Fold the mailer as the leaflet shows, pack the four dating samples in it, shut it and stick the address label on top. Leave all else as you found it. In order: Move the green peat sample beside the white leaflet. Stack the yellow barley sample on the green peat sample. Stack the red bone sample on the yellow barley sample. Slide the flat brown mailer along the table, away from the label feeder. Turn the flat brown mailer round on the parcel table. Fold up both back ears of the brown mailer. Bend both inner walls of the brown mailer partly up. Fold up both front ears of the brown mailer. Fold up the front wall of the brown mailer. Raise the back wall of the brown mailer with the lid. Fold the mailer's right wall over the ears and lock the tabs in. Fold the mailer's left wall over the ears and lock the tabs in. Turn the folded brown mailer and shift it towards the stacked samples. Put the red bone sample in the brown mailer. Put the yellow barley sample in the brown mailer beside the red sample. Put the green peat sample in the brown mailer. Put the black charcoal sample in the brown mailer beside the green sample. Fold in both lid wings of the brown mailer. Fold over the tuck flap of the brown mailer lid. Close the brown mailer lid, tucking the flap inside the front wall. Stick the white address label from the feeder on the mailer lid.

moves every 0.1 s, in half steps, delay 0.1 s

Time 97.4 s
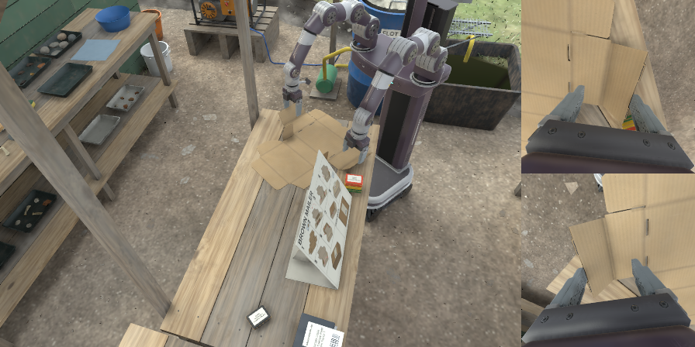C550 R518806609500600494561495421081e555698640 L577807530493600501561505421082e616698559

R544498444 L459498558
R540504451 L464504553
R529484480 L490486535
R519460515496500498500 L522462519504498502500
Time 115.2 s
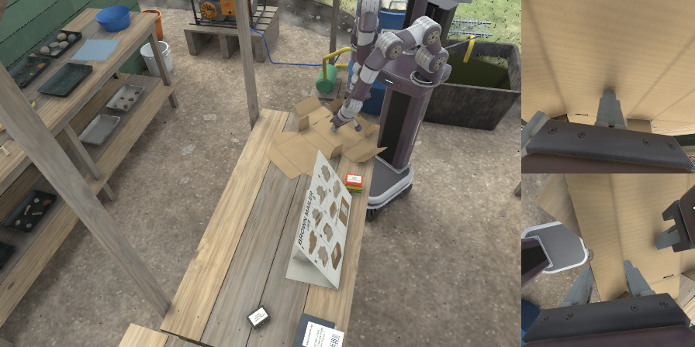C550 R588812606487597481419478446055e600690637 L564820585471591529419493442000e611707580

R479482480488502493485
R479492480489502494500
R480500482491500495473
R490504490494500499500
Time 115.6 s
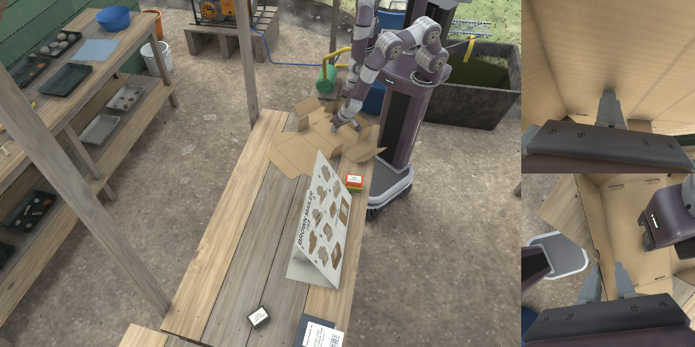C550 R585808603491596475417479448027e598689642 L564820585471591528419492442000e611707580

R501504498
hold
L506510506
R501504498504504493500 L506496506
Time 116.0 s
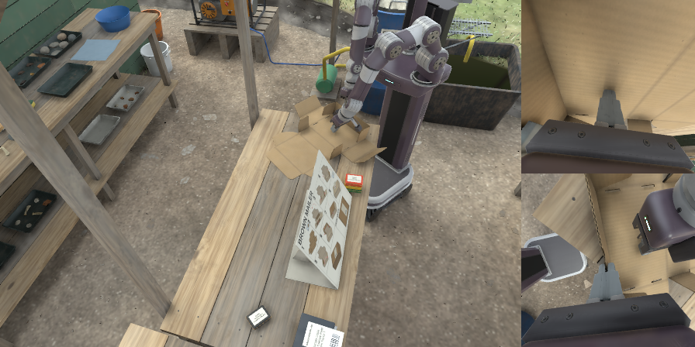C550 R584809602491596472418477447002e598691645 L564820585471591528419492442000e611707580

R497504496507504488500 L505480507
R496504495510502482500 L501478503
R493506496512498479500
R494506494512496479500
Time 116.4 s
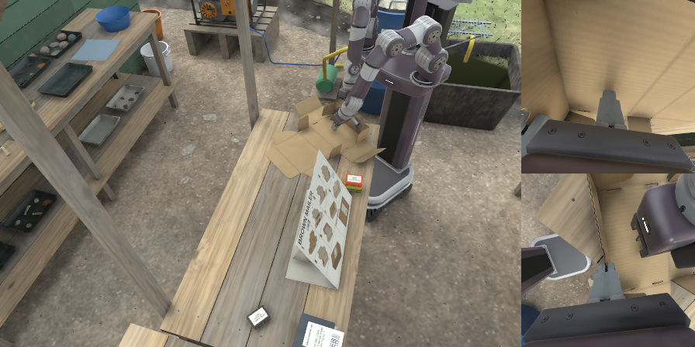C550 R583808601498597476417485446002e594689639 L565818586472591529419493442000e611704581

R494506494511498481500
R497508496507498488500
hold
hold
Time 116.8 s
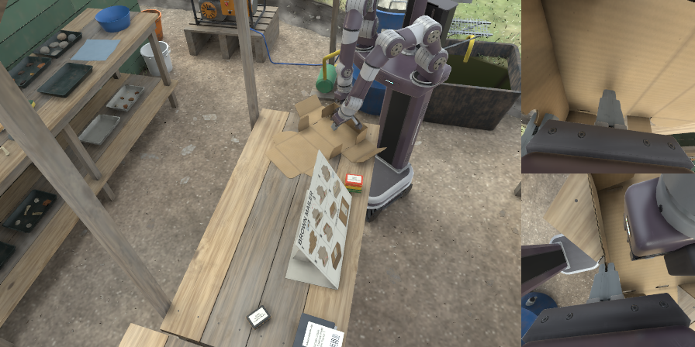C550 R582808600510598484417499444002e586687632 L564817586472591529419494442000e611704581

R503504499 L493494487496500498500
R503502499 L482492470491500495540
R499500497 L475490459489500494540
R495500497 L469486453489500494540
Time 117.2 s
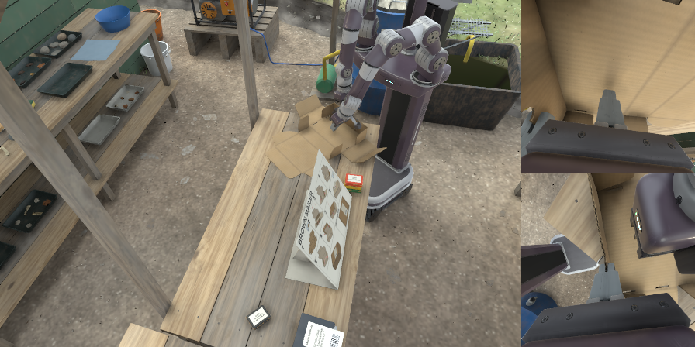C550 R582808600510598484417499444002e586687632 L563817583474593527419493442000e610703580

R487500495501498498500 L460486444489498496540
R478500490 L451488435489498496540
R464502483 L447490426489498494540
R454502479500498500500 L448494417489498494540
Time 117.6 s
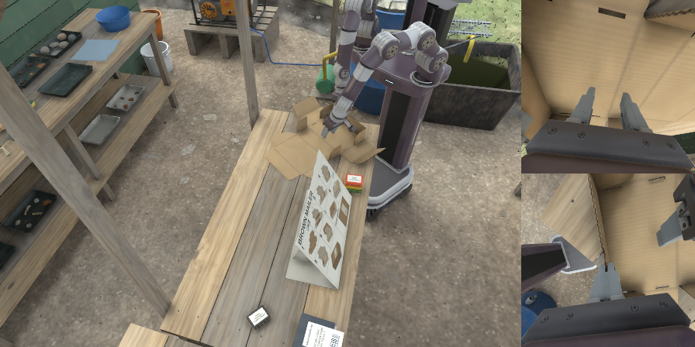C550 R578808598511598484418500443002e584688631 L554814571477595519419492442046e605704576

R449502477 L449498415489496496512
R449502477499498502500 L453498419489496496500
R457500479 L461498430489498496500
R466500483500498500500 L469500444489498496500
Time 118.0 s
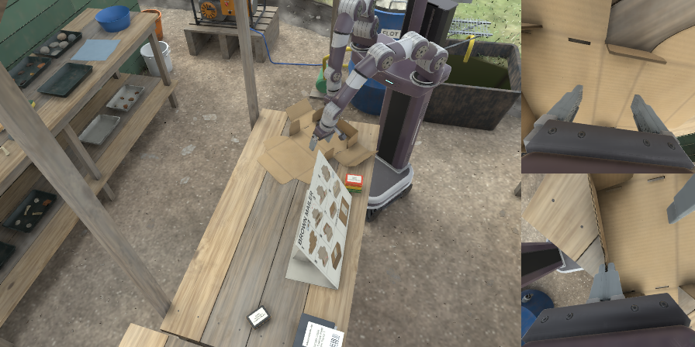C550 R568808594512598485419501442002e578690629 L542813552481597512420491441088e601712570

R476500489 L480500457492498498500
R489500496 L490498469496498500500
R496504498
L499498497
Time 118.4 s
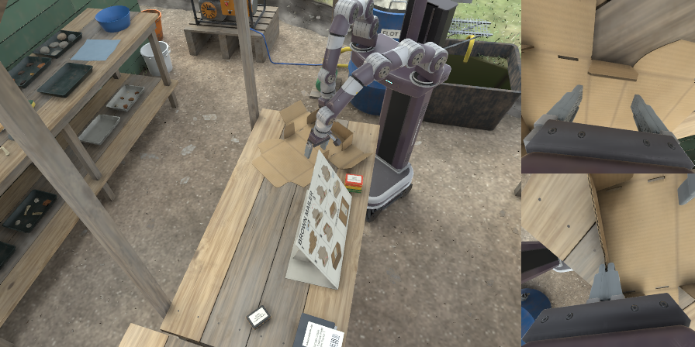C550 R562808591512598485419501441002e575692629 L537813542483598506420490441088e599719566

R501506503
hold
hold
hold
hold
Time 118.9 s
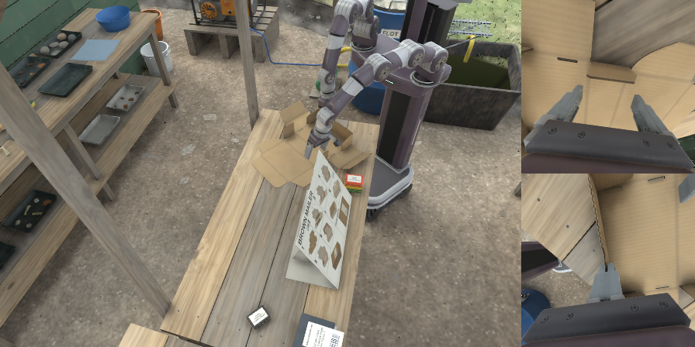C550 R562808591512598484419500441002e574692629 L537813542483598506420490440088e599720566

L498498504
hold
hold
hold
L512506486496500495500
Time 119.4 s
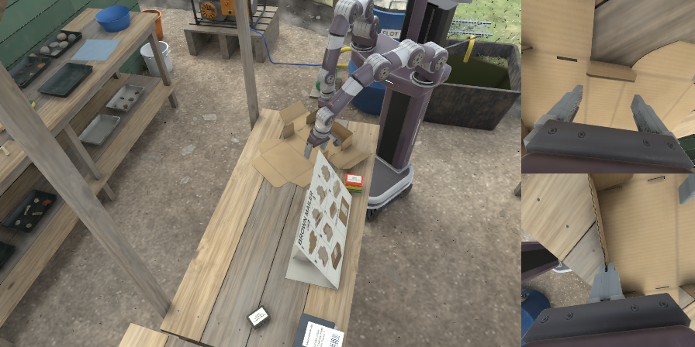C550 R562808591512598484419500441002e574692629 L537813542483598506420490440088e598720566

L524512472490502492500
L531516464487500491500
L535516462487500491500
L532514467489500494500
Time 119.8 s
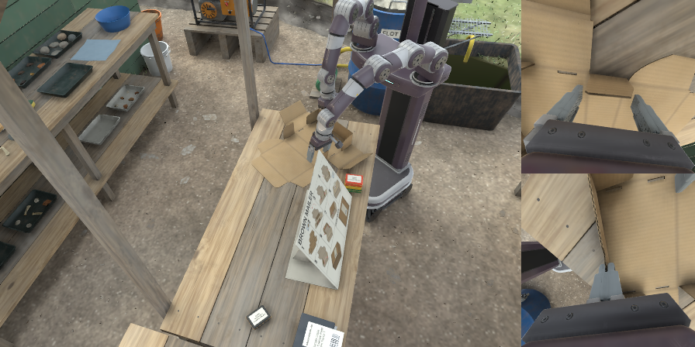C550 R562808591512598484419500441002e574692629 L541816537488599500420490441088e599721565

L526508478491500495500
L523494496
L522480510
L523472517498500499500
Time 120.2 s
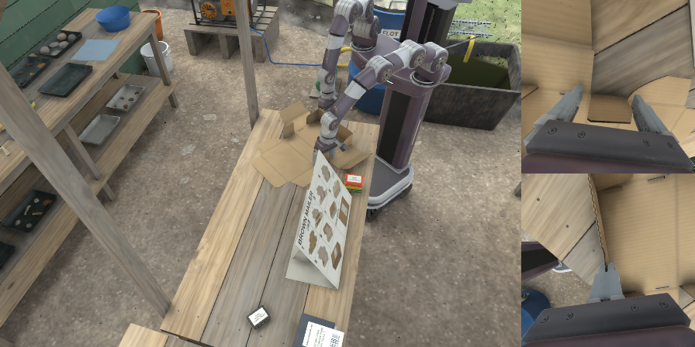C550 R562808591512598484419500441002e574692629 L547818532491599494419489442088e600720564

L525470521
L530470524
L534472525
L536474529
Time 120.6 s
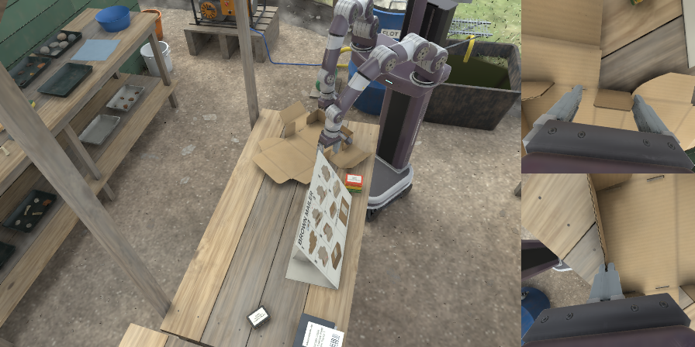C550 R562808591513598485421501439002e574692628 L551811535490599492419488442089e603710566

L538474530
L540480531506500494500
L540484531507500492493
L540490531508500490500
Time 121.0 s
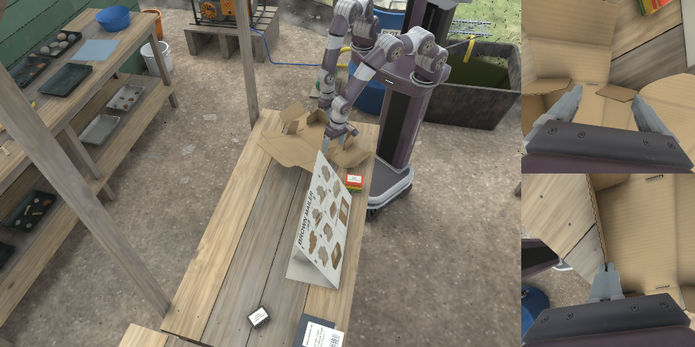C550 R562808591513598485421501439002e574692628 L558805540490599492419487442089e608700569

L536496529508500489482
L533504527509500487500
L529510527508500489489
L523518524508500490500
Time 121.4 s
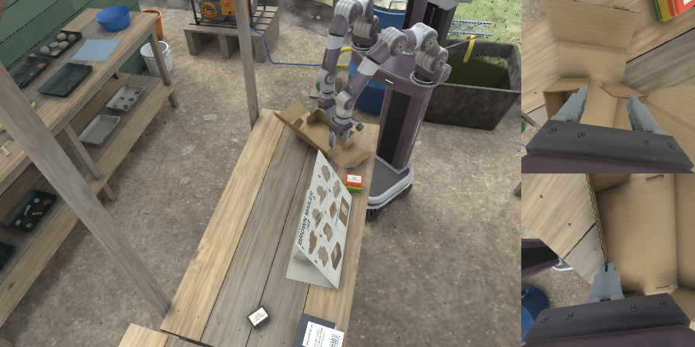C550 R562808591513598485421501439002e574692628 L564802545495600496419494442071e610696571

L516520520507500492495
L510526515
L504526509
L502520505
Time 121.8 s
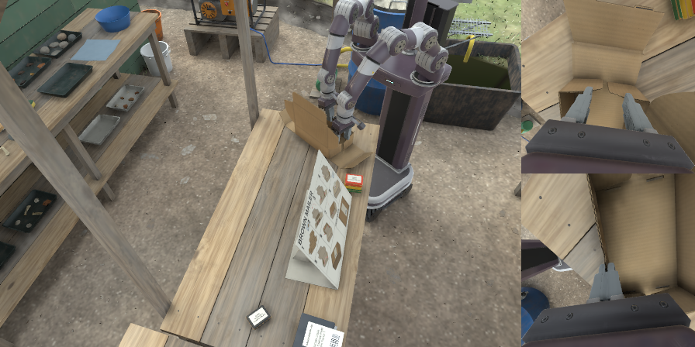C550 R562808591512598484420500440002e574693628 L568805549499600499419498442055e609697572

hold
hold
R502504501500504500527
hold
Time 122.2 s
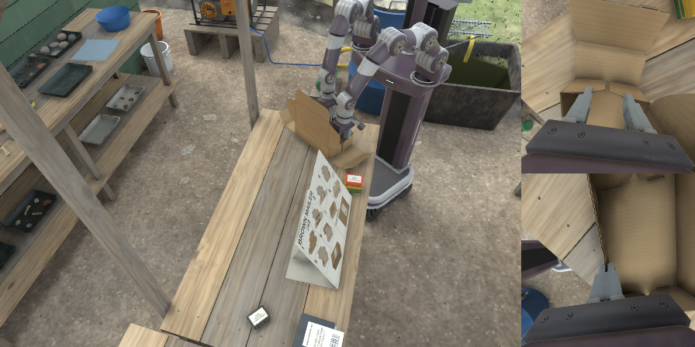C550 R562808591512598484420500440002e574693628 L568805549499600499419499442054e609697572

hold
hold
R495482509
R488450523
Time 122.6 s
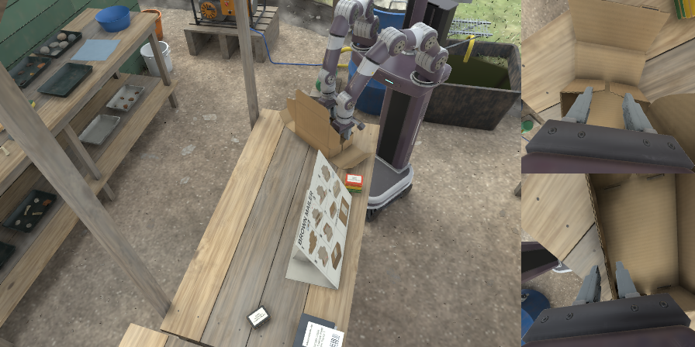C550 R562808591512598484419500441029e574693628 L568805549499600499419499442054e609697572

R467436539500486512500
R439444553498460533500
R415456559496442545471
R404468559498438549500
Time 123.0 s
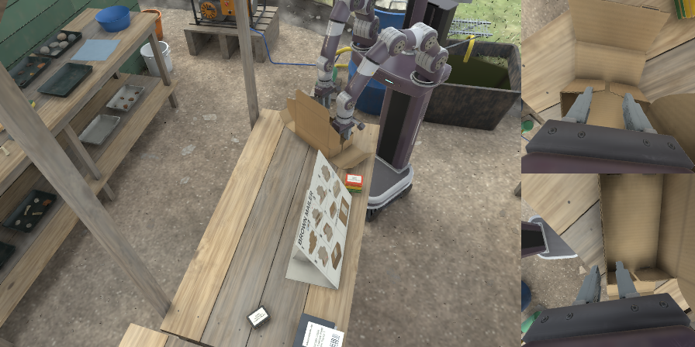C550 R553797600499599483433487427027e576683637 L568805549499600499419499442054e609697572

R398482561502440547500 L501518503
R398494561505442544500
R398510561506444542500
R401524560508444539500
